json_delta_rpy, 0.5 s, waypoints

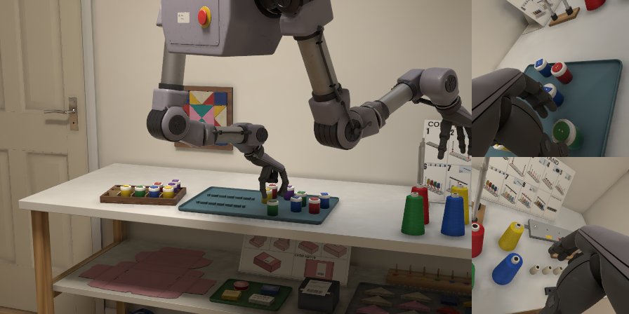R 575 -267 262, 0 0 -100, 100 0 0, 96, tips 15 -12 123, 26 105 124, 5 106 125, -16 106 122, -40 102 103. L 377 245 75, 0 0 -100, -99 15 0, 44, tips 15 -17 125, 23 -77 126, 5 -76 125, -11 -40 66, -27 -37 60. Base. Camera -960 -1298 610, 60 78 -20, 79 -61 0

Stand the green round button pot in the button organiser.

{"right": {"position": {"x": 0.1, "y": 0.1, "z": 0.1}}, "left": {"position": {"x": 0.0, "y": -0.2, "z": -25.3}, "rotation": {"roll": 0.0, "pitch": 0.0, "yaw": 0.1}, "thumb": {"thumb_x": -0.1, "thumb_y": 0.5, "thumb_z": 0.0}, "index": {"index_x": 0.3, "index_y": 0.0, "index_z": 0.0}, "middle": {"middle_x": 0.0, "middle_y": 0.3, "middle_z": 0.0}, "ring": {"ring_x": -0.2, "ring_y": 0.0, "ring_z": 0.1}, "little": {"little_x": -0.3, "little_y": 0.1, "little_z": 0.1}}, "base": {"forward": 0.0, "left": 0.1, "turn_left": 0.0}}
